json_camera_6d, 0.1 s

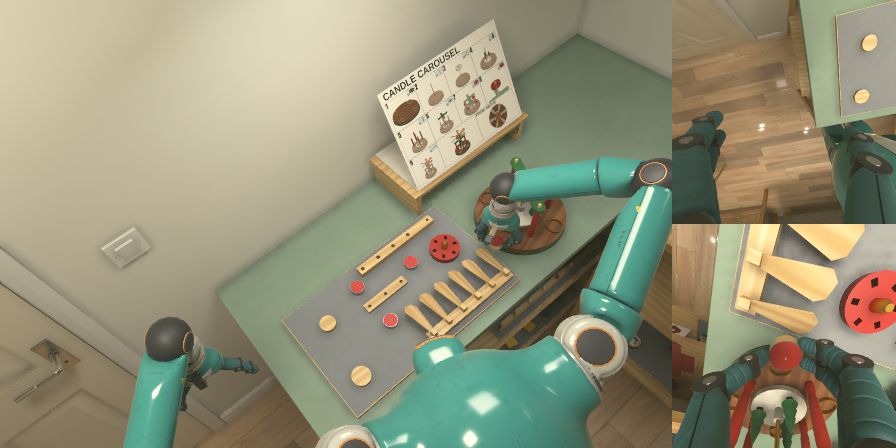R 422 43 1360, 18 52 83, -86 -33 39, 30, tips 0 -24 146, 12 23 147, -12 24 147. L -233 313 1014, 13 56 82, 92 -38 11, 126, tips 0 75 145, 12 -74 147, -12 -74 147. Base. Camera 1286, -14 -56 -82
{"right": {"position": [0.422, 0.043, 1.360], "rotation": [-0.473, 0.789, -0.392, -0.863, -0.325, 0.386], "gripper": 0.030, "thumb": [0.000, -0.024, 0.146], "index": [0.012, 0.023, 0.147], "middle": [-0.012, 0.024, 0.147]}, "left": {"position": [-0.233, 0.313, 1.014], "rotation": [-0.378, -0.738, 0.560, 0.916, -0.384, 0.113], "gripper": 0.126, "thumb": [0.000, 0.075, 0.145], "index": [0.012, -0.074, 0.147], "middle": [-0.012, -0.074, 0.147]}, "base": [0.000, 0.000, 0.000]}

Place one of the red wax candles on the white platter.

{"right": {"position": [0.449, 0.025, 1.388], "rotation": [-0.472, 0.791, -0.389, -0.864, -0.326, 0.384], "gripper": 0.015, "thumb": [0.000, -0.015, 0.143], "index": [0.012, 0.017, 0.145], "middle": [-0.012, 0.018, 0.145]}, "left": {"position": [-0.233, 0.313, 1.014], "rotation": [-0.378, -0.738, 0.559, 0.916, -0.384, 0.113], "gripper": 0.126, "thumb": [0.000, 0.075, 0.145], "index": [0.012, -0.074, 0.147], "middle": [-0.012, -0.074, 0.147]}, "base": [0.000, 0.000, 0.000]}
